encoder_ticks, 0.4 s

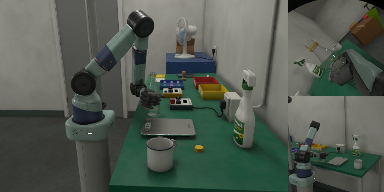R joints -100 47 33 131 98 -112 83, 19 358 98, 48 87 -7, 88 -48 3, 18, tips 15 20 123, 22 58 126, 4 48 123, -12 55 121, -28 89 109. Camera 1115 395 435, -95 -10 -29, -9 100 -3
913,2583,2426,3534,3159,771,2988,18,15,20,123,22,58,126,4,48,123,-12,55,121,-28,89,109

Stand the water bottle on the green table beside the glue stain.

910,2582,2422,3533,3160,778,2988,3,18,36,121,20,44,122,4,48,123,-12,54,121,-28,89,109
